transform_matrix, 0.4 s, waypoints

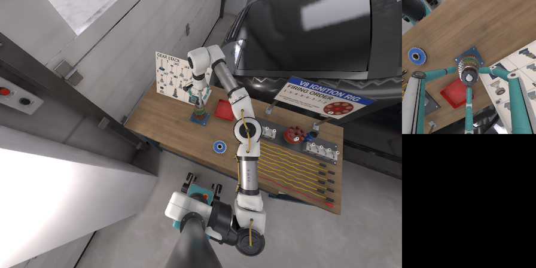R 621 203 223, 0 -1 -100, 89 45 0, 60, tips 0 -41 201, 30 17 200, -29 17 199. Camera 166 19 928, 33 13 -93, 35 -94 0
matrix: -0.450 0.893 0.001 0.621 0.893 0.450 -0.008 0.203 -0.007 -0.002 -1.000 0.223; gripper: 0.060; thumb: 0.000 -0.041 0.201; index: 0.030 0.017 0.200; middle: -0.029 0.017 0.199

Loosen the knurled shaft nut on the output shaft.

matrix: 0.235 0.972 0.001 0.621 0.972 -0.235 -0.007 0.202 -0.007 0.002 -1.000 0.224; gripper: 0.055; thumb: 0.000 -0.034 0.199; index: 0.030 0.016 0.199; middle: -0.029 0.017 0.200
